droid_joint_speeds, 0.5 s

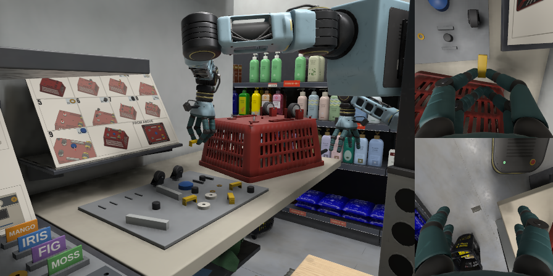R joints -12 15 7 126 18 -115 -87, 334 -301 47, 0 0 -100, 0 100 0, 112, tips 19 -66 131, 19 66 131, -19 66 131, -19 -66 131. L joints 87 67 -102 106 -102 77 58, 463 334 120, 6 10 -99, 96 28 9, 7, tips 18 8 130, 19 -15 130, -19 -5 129, -19 4 129. Torso joints 742. Base. Camera -444 859 303, 84 -52 -17, -52 -85 0

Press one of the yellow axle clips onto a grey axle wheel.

[0.00, 0.00, 0.00, -0.01, 0.00, 0.00, 0.00, 0.00, 0.000, 0.000, 0.000, 0.000, 0.000, 0.000, 0.000, 0.000, 0.000, 0.000, 0.000, 0.000, 0.29, -0.13, 0.25, 0.23, 0.35, 0.49, 0.05, 1.00, 0.000, 0.000, 0.000, 0.000, 0.000, 0.000, 0.000, 0.000, 0.000, 0.000, 0.000, 0.000, 0.001, 0.000, 0.000, 0.000]
